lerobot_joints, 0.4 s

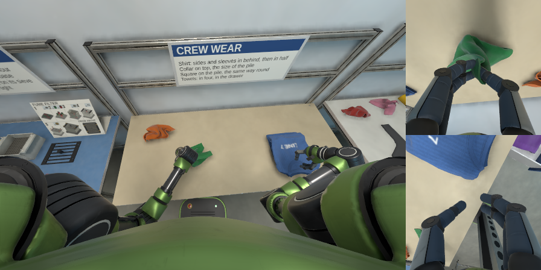R joints 61 8 104 43 -109 103, 347 -553 1081, 0 0 -100, -85 -53 0, 26, tips 0 -22 146, 12 21 147, -12 21 146. L joints -29 -12 105 -37 -84 -80, 420 95 962, 19 -18 -97, 44 89 -8, 0, tips 0 10 144, 12 -3 146, -12 -2 145. Torso joints 834. Base. Head 0 60. Camera 99 -2 1822, 50 0 -87, 0 -100 0
{"right_j1.pos": 61.0, "right_j2.pos": 8.1, "right_j3.pos": 104.2, "right_j4.pos": 42.8, "right_j5.pos": -108.6, "right_j6.pos": 102.6, "right_grip.pos": 20, "right_thumb_x.pos": 0.0, "right_thumb_y.pos": -21.9, "right_thumb_z.pos": 145.5, "right_index_x.pos": 11.5, "right_index_y.pos": 20.7, "right_index_z.pos": 146.5, "right_middle_x.pos": -11.5, "right_middle_y.pos": 20.8, "right_middle_z.pos": 146.5, "left_j1.pos": -29.3, "left_j2.pos": -11.8, "left_j3.pos": 105.3, "left_j4.pos": -36.6, "left_j5.pos": -83.5, "left_j6.pos": -80.5, "left_grip.pos": 0, "left_thumb_x.pos": 0.0, "left_thumb_y.pos": 10.1, "left_thumb_z.pos": 143.8, "left_index_x.pos": 11.5, "left_index_y.pos": -2.8, "left_index_z.pos": 145.7, "left_middle_x.pos": -11.5, "left_middle_y.pos": -1.8, "left_middle_z.pos": 145.4, "t1.pos": 833.8, "forward.pos": 0.0, "left.pos": 0.0, "turn_left.pos": 0.0, "pan.pos": 0.0, "tilt.pos": 60.2}

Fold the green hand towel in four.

{"right_j1.pos": 61.0, "right_j2.pos": 8.1, "right_j3.pos": 104.1, "right_j4.pos": 42.8, "right_j5.pos": -108.4, "right_j6.pos": 102.4, "right_grip.pos": 20, "right_thumb_x.pos": 0.0, "right_thumb_y.pos": -22.3, "right_thumb_z.pos": 145.5, "right_index_x.pos": 11.5, "right_index_y.pos": 21.1, "right_index_z.pos": 146.4, "right_middle_x.pos": -11.5, "right_middle_y.pos": 21.3, "right_middle_z.pos": 146.3, "left_j1.pos": -29.3, "left_j2.pos": -11.9, "left_j3.pos": 110.5, "left_j4.pos": -36.4, "left_j5.pos": -87.7, "left_j6.pos": -83.7, "left_grip.pos": 0, "left_thumb_x.pos": 0.0, "left_thumb_y.pos": -20.8, "left_thumb_z.pos": 123.3, "left_index_x.pos": 11.5, "left_index_y.pos": 21.4, "left_index_z.pos": 130.7, "left_middle_x.pos": -11.5, "left_middle_y.pos": 21.8, "left_middle_z.pos": 130.8, "t1.pos": 803.3, "forward.pos": -0.1, "left.pos": 0.2, "turn_left.pos": 0.0, "pan.pos": 0.1, "tilt.pos": 60.2}
